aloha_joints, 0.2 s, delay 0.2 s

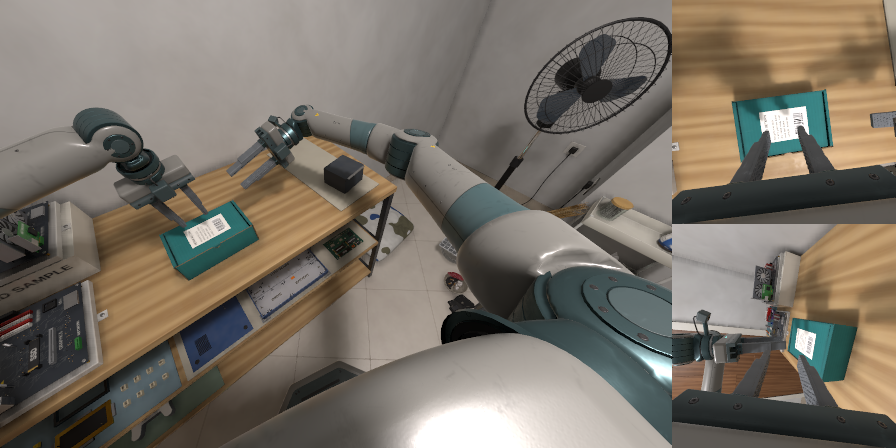R joints 76 22 -79 56 -34 74 3, 703 16 199, -27 90 -34, 10 -33 -94, 50. L joints 86 36 -83 102 80 -88 83, 652 161 155, 17 -5 -98, 29 -95 10, 50. Torso joints 689. Base. Head -24 50. Camera 127 -32 609, 58 -26 -77, -40 -92 0
[1.505, 0.634, -1.451, 1.781, 1.402, -1.540, 1.446, 0.39, 1.329, 0.390, -1.374, 0.984, -0.597, 1.287, 0.060, 0.39, 0.689, 0.000, 0.000, 0.000, -0.415, 0.877]

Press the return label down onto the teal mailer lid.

[1.512, 0.883, -1.406, 1.951, 1.460, -1.566, 1.365, 0.39, 1.347, 0.397, -1.370, 1.001, -0.594, 1.286, 0.084, 0.39, 0.688, 0.000, 0.000, -0.001, -0.415, 0.877]
